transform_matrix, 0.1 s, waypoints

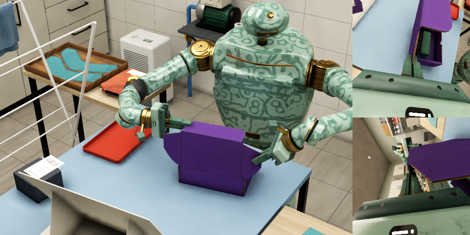R 576 -106 218, -8 100 0, 1 0 -100, 3. L 601 137 164, 3 -73 -68, -100 -5 1, 3. Base. Camera 1925 470 1186, -77 -35 -54, -40 92 -2
right matrix: 0.997 0.007 -0.079 0.576 0.079 0.001 0.997 -0.106 0.007 -1.000 0.000 0.218; gripper: 0.003
left matrix: 0.037 -0.999 0.027 0.601 -0.677 -0.045 -0.735 0.137 0.735 0.009 -0.678 0.164; gripper: 0.003
base: 0.000 0.000 0.000

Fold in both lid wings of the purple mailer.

right matrix: 0.984 0.161 -0.079 0.577 0.079 0.010 0.997 -0.105 0.161 -0.987 -0.003 0.211; gripper: 0.004
left matrix: 0.039 -0.999 0.023 0.601 -0.677 -0.044 -0.734 0.137 0.735 0.013 -0.678 0.164; gripper: 0.004
